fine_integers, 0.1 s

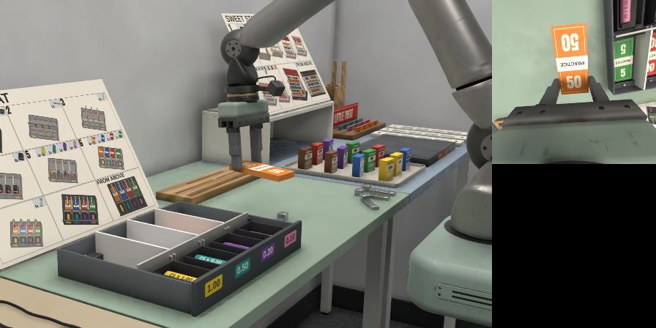R 507 76 119, -11 3 -99, 11 99 2, 55. Base. Camera -153 1224 415, 49 -84 -22, -86 -50 2
50722,7603,11920,-1672,-30221,-369,5520,0,0,0

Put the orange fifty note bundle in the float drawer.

51303,12668,12023,-1411,-30405,-391,4521,-1,-6,0
